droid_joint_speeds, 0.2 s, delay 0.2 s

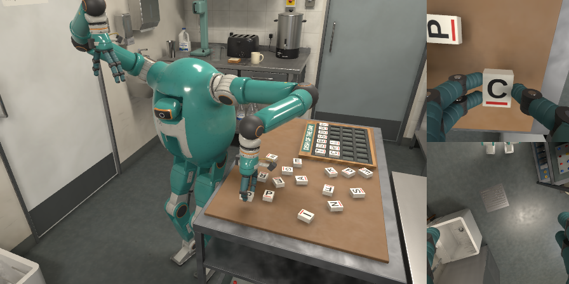R joints 125 43 -59 83 120 -115 -11, 370 -40 387, 0 0 -100, 0 100 0, 126, tips 0 -75 146, 12 74 147, -12 74 147. L joints -28 95 33 106 -83 86 29, 302 530 71, 1 -2 -100, 95 30 1, 28, tips 0 22 145, 12 -23 147, -12 -23 146. Torso joints 482. Base. Camera 979 947 679, -68 -56 -47, -62 78 -2

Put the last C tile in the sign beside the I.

[-0.07, -0.02, -0.02, -0.01, -0.02, 0.02, -0.03, 0.00, 0.000, 0.000, 0.000, 0.000, 0.000, 0.000, 0.000, 0.000, 0.000, -0.50, -0.84, 0.79, 0.39, -0.17, 0.51, 0.99, 0.90, 0.000, 0.007, 0.000, 0.000, -0.005, 0.005, 0.000, 0.000, 0.000, 0.012, 0.000, 0.000, 0.00]
